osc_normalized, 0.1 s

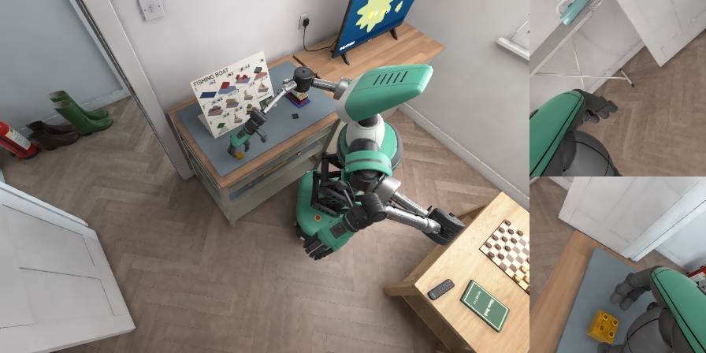R 621 79 57, 0 0 -100, 82 57 0, 48, tips 15 16 125, 24 79 126, 7 79 125, -10 40 66, -21 39 60. L 245 500 265, 0 1 -100, -77 -64 0, 96, tips 15 12 123, 21 -106 124, 4 -106 125, -13 -107 122, -28 -104 102. Base. Camera 436 716 1054, 4 -46 -88, -99 -16 4

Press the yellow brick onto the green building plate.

[0.001, -0.005, -0.038, 0.000, 0.000, 0.000, 0.00, 0.000, 0.000, 0.000, 0.000, 0.000, 0.000, 0.000, 0.000, 0.000, 0.000, 0.000, 0.000, 0.000, 0.000, 0.000, 0.000, 0.000, 0.000, 0.000, 0.000, 0.000, -1.00, 0.000, 0.000, 0.000, 0.000, 0.000, 0.000, 0.000, 0.000, 0.000, 0.000, 0.000, 0.000, 0.000, 0.000, 0.000, 0.000, 0.000, 0.000]
